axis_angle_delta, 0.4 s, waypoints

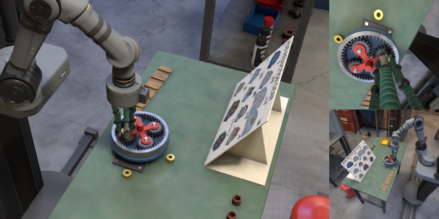R 440 -24 93, -1 0 -100, -48 -88 0, 26. Base. Camera 858 -919 1135, -22 68 -70, 94 34 3

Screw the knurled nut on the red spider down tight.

position: 0.0 0.0 0.1; rotation: -0.01 0.01 -1.00 55.7; gripper: 2.1
base: 0.0 0.0 0.0
